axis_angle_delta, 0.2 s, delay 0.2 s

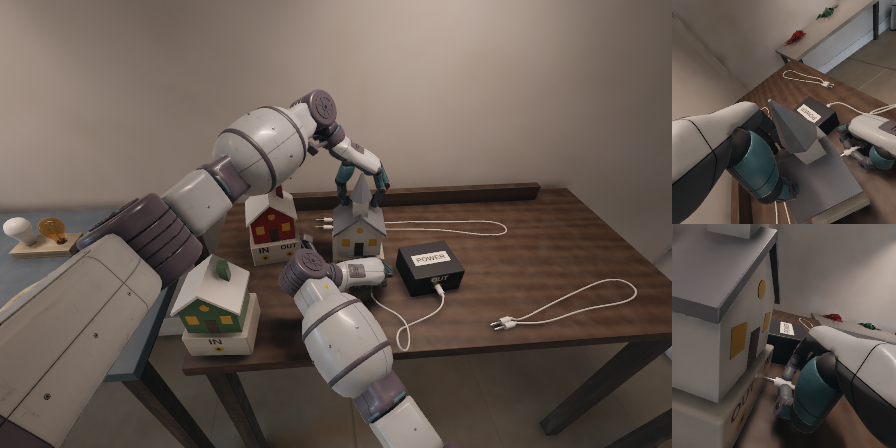R 687 -148 24, 35 -31 -88, -8 -95 31, 0, tips 25 43 133, 27 69 136, 9 56 78. L 816 -121 207, 0 0 -100, 7 100 0, 55, tips 21 -20 154, 30 -96 155, 6 -96 155. Base. Camera 135 -6 701, 76 -6 -64, -8 -100 0

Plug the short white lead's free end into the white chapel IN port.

right position: 0.2 0.0 0.0; rotation: 0.03 -0.12 0.99 0.2; gripper: 0.0; thumb: 0.2 1.8 -0.9; index: 0.4 -1.7 -1.1; middle: 0.0 0.0 0.1
left position: 0.1 0.0 -0.6; gripper: 4.9; thumb: 0.0 -0.3 0.0; index: 0.0 0.1 0.0; middle: 0.0 0.2 0.0
base: 0.0 0.0 0.0
